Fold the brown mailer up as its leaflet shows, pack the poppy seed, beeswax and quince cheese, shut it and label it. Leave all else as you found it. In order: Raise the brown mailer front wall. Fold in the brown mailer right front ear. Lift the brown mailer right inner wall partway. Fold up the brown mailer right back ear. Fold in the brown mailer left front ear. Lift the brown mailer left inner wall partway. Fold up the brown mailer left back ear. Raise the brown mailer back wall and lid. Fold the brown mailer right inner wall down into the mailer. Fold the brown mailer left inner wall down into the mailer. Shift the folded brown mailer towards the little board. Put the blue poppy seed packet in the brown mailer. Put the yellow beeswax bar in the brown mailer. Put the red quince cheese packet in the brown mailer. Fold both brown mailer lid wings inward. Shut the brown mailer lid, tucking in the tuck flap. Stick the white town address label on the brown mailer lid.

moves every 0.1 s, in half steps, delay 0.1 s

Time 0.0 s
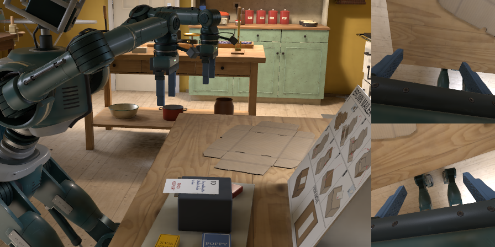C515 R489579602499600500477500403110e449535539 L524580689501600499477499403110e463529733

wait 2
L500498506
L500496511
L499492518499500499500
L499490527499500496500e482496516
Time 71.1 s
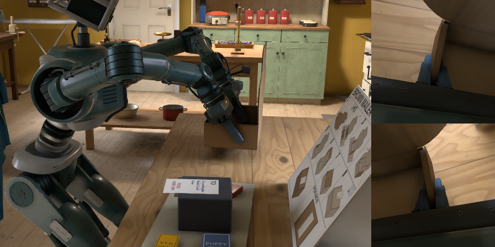C515 R542606591554583489480500402009e468542539 L553604647553584489480500402009e511549726

hold
R500500500500500500500 L500500500501500499500
B499497501
B498492504
R499500499 B496486507
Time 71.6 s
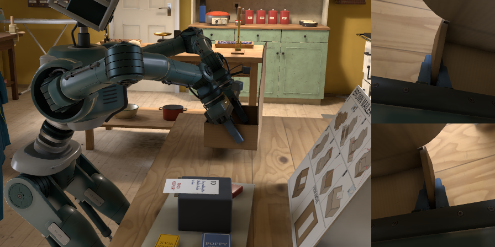C515 R542606591554583489480500402009e468542539 L553605646553584489480500402009e511549726

B494480509
B493475511
B492471513
L500500500 B491469515
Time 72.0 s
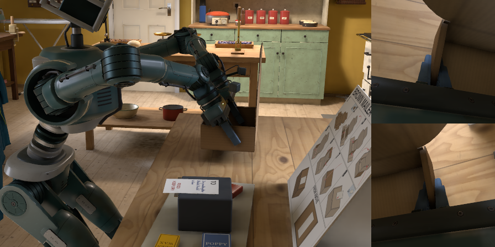C515 R539606586554583491483500401009e467542533 L549605642553584491483500401009e505549721

B490466516
B490465517
B490464517
R500500500499500501500 B490465517
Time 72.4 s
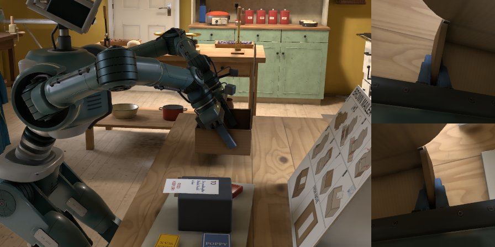C515 R535606578555583494488500401009e465542522 L542605635554584494488500401009e494549711

B490466516
B491468515
B492471514
B493476511
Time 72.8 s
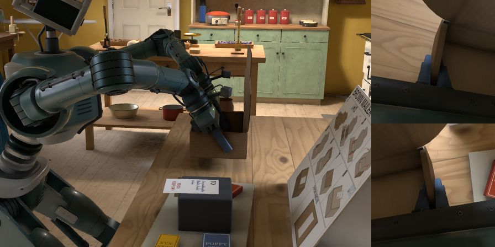C515 R532606570555584496493500400009e465542511 L536605627554584496493500400009e484549701

B494481509
B496487507
B497492504
hold
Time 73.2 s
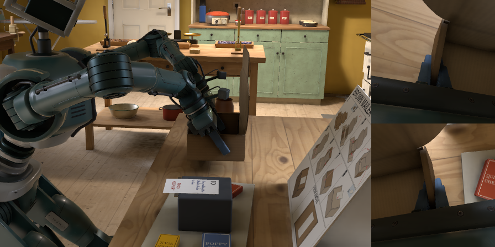C515 R530606566555584498496500400009e465542504 L533605623554584498495500400009e479549695

hold
hold
hold
hold
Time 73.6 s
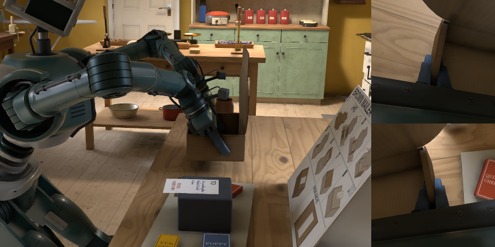C515 R530606566555584498496500400009e464542504 L532605623554584498495500400009e478549695

R511528500 L510526501
R520554500 L521550501500498497500
R516554499 L517550500
R503534500500500500521 L507530501501500499521
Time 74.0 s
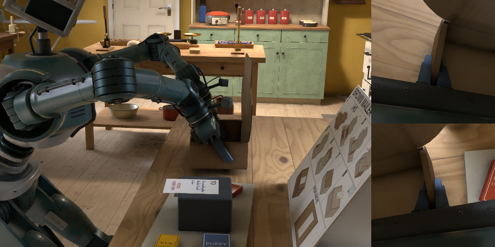C515 R532614566555584498496500400009e466545504 L535612623554584498496500400009e479552694

R497516500 L499512501
R500504500499500501500 L500506500
R500500500
hold
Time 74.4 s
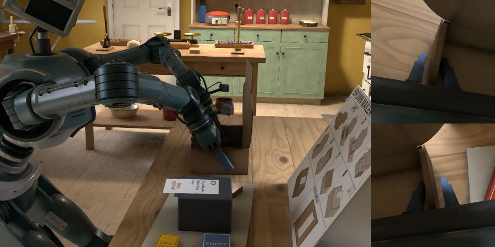C515 R532617566555584498496500400030e467547505 L535614623554584498496501400030e480554694

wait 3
R501500501 L499498501
hold
L499498501
hold
hold
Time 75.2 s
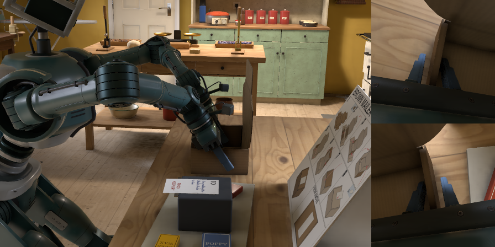C515 R532617566555584498496500400030e468547505 L535614623554584498496501400030e480554694

R500454500 L500454500
R499406499 L500408500e484454507
R496388490501504501500 L494390506499506499500e477450514
R494400477501510504506 L487402510499518499505e470462530
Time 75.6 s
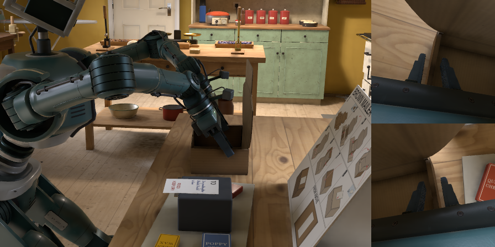C515 R532604566555584498496500400030e465543504 L535601623555584497495500400030e478549694

R493424448503522508500 L472432525499544499500e453486566
R487444417504534513511 L457460542499568496506
R485460402504540516500 L469478548497578494500
R485470402504542516505e469490474 L491482545496580496504
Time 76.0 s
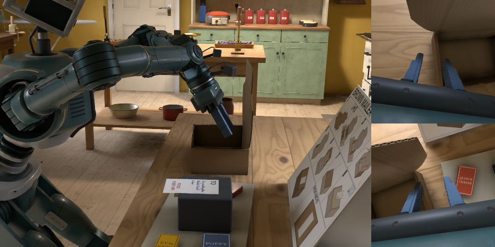C515 R530588552547588490476502403041e459537500 L528588630552582476458500409039e468546708

R486480401506542514500e470492476 L507484544497578497500
R485484400506542514506 L514484545496576496504e483548528
R483490398507544513500 L527484544496578496500e510556504
R485496400508544514506 L541484547496578499503e534544477
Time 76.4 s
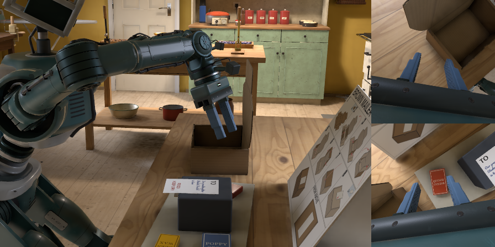C515 R527583531533593481447502415052e452536494 L530584640532579449415500447047e460556720

R485500408508540511500 L549486541496570499500
R487500422508534509500 L552488533496556499500
R489500432507530507500 L551490528497544497500
R489502432508530509505 L544492524499536499500
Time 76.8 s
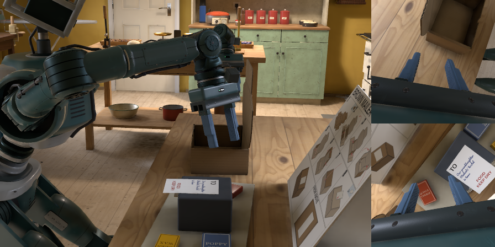C515 R524583510519596480423502436058e446539488 L542580650503577436400500495050e472561708

R486502415511538509500 L525496514500520500500
R486504398514544509506 L508498503501506499500
R485510394514546509500e486514486
R485518397516546507505e492512489
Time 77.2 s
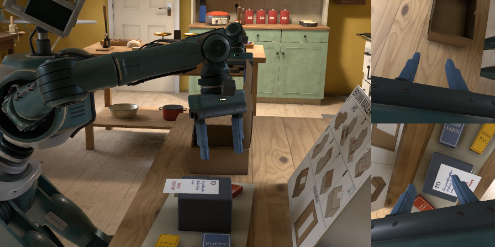C515 R521584493508599485409501459069e444542485 L545580651497576436400500505050e476560702

R486524398516546504500
R487532400514546503506
R487536400514544503500
R489532415514538503500
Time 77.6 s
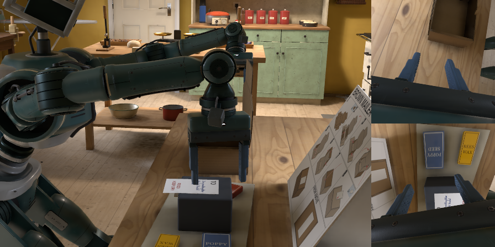C515 R517591468500600497400500497080e444547483 L545580651497577436400500504050e476560702

R494518452508522500500
R500506486
hold
hold
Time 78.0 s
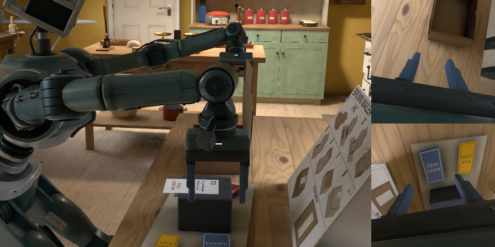C515 R516593461500600501400500507080e445549483 L545580651497577436400500504050e476560702

R501540499
R501580499500502500500
R501600499
R501594501500502500491
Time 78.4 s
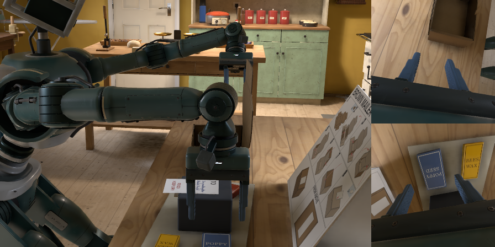C515 R517605461500600500400500507080e444552481 L545580651497577436400500504050e476560702

R500574500
R501550499e501512499
R500526500
hold
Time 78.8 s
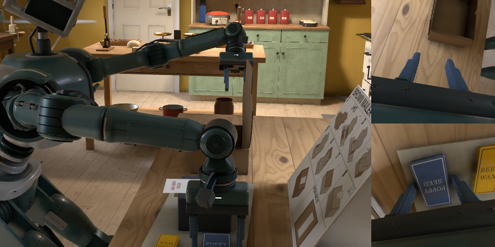C515 R516619461500600500400500508071e444558480 L545580651497577436400500504050e476560702

hold
R500498500500500500473
hold
R500500500
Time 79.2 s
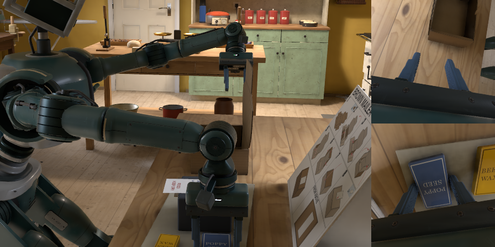C515 R516619461500600500400500508058e444558480 L545580651497577436400500504050e476560702

hold
R500498500
R500484500
R500464500
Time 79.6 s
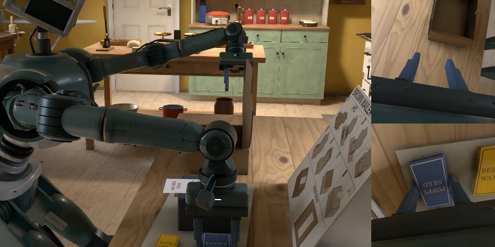C515 R516619461500600500400500508055e444558480 L545580651497577436400500504050e476560702

R500440500
R500420500
R499412501
R499418501
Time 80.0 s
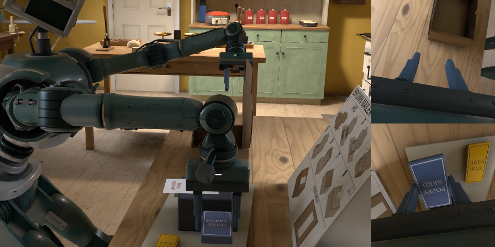C515 R517605461500600500400500508055e444554481 L545580651497577436400500504050e476560702

R500450500
R500484500
hold
hold
R501468530
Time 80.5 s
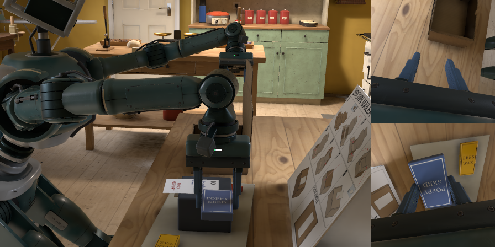C515 R517596461500600500400500508055e445550482 L545580651497577436400500504050e476560702

R503442559
R505446582e491468508
R505470591500498500500
R507486598
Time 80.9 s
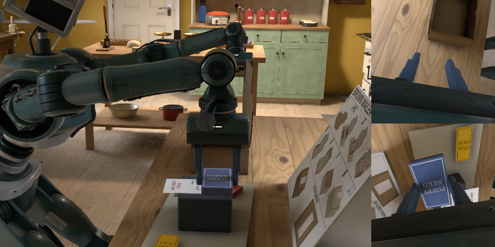C515 R517587472500600500400500508055e444546483 L545580651497577436400500504050e476560702

R505494602
R505498602
R508500602
R507502600501498501500
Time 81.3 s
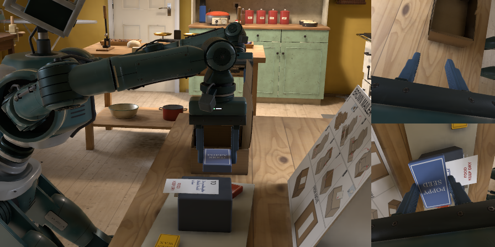C515 R519585494501600500400501507055e445543485 L545580651497577436400500504050e476560702

R505502602e524482524
R507504603e527480530
R507504600e530482533
R507506600
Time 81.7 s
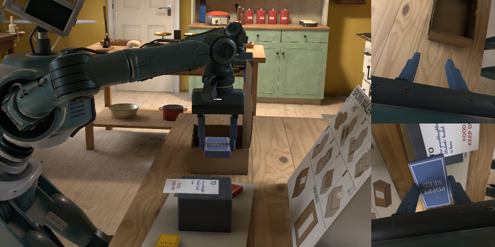C515 R520586516500600500400500507055e450540490 L545580651497577436400500504050e476560702

R507506600
R507508600500498500500
R507510600
R507510600e535486552
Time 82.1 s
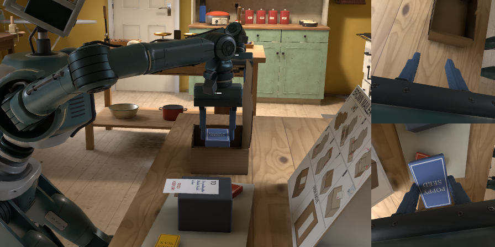C515 R522588540500600500400500506055e460537501 L545580651497577436400500504050e476560702

R507510600e535486558
R507508600
R505508602
R507508600501498499500
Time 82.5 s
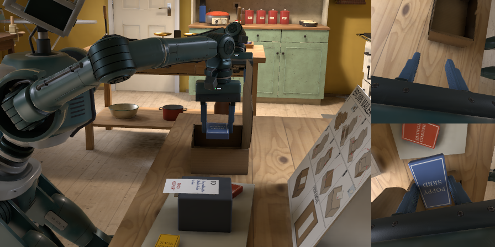C515 R523590560500600500400500506055e466535511 L545580651497577436400500504050e476560702

R507510600
R507510600
R507512598e524502581
R505524582
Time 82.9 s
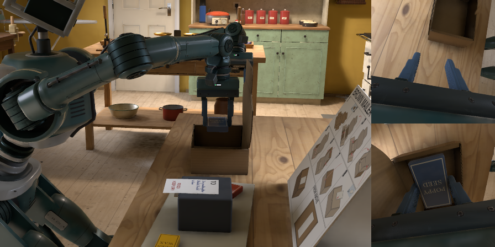C515 R525592582500600500400500505055e473535527 L545580651497577436400500504050e476560702

R504542561500498500500
R503564531
R501580510
R501586499
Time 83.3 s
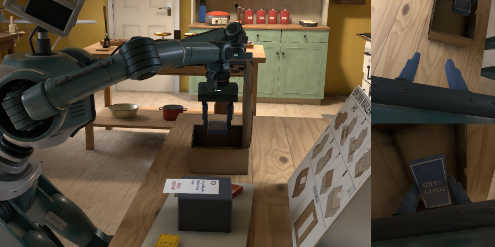C515 R526601595500600500400500504055e477539538 L545580651497577436400500504050e476560702

R501582499
R500564500
R500542500500502500517
R501518499
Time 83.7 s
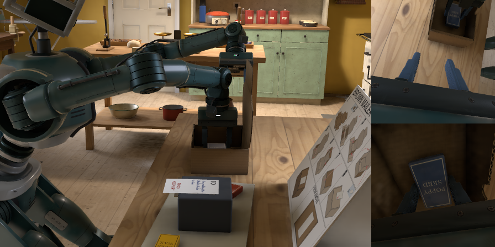C515 R525618595500600500400500504055e480547538 L545580651497577436400500504050e476560702

hold
R500500500
hold
hold
R499454499
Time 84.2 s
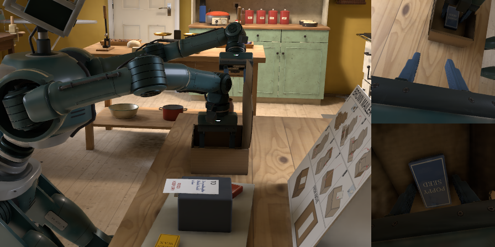C515 R526620595500600500400500505072e480548538 L545580651497577436400500504050e476560702

R499408499e483452500
R497388500
R496396496
R490416465
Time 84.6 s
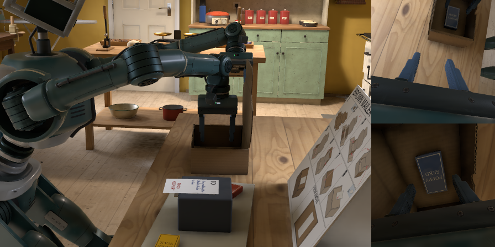C515 R525605595500600500400500505072e478541538 L545580651497577436400500504050e476560702

R483436429
R478454407500502500500
R476468402500502500495
R476476397500502500500e458486415
